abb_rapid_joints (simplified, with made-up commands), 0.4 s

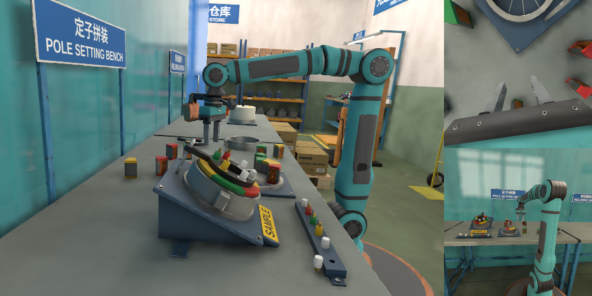R joints -28 -5 106 0 79 35, 542 252 102, 0 0 -100, 14 99 0, 51. Base. Camera 139 1194 321, 35 -91 -23, -93 -37 6
MoveAbsJ [-27.6,-5.0,105.9,0.0,78.9,35.5], v10, fine, tool0;
g_MoveTo 50.6;
Set_base [0.0,0.0,0.0];

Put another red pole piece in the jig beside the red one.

MoveAbsJ [-21.7,4.4,96.2,-0.1,79.1,37.3], v300, fine, tool0;
Set_base [0.2,0.0,0.0];
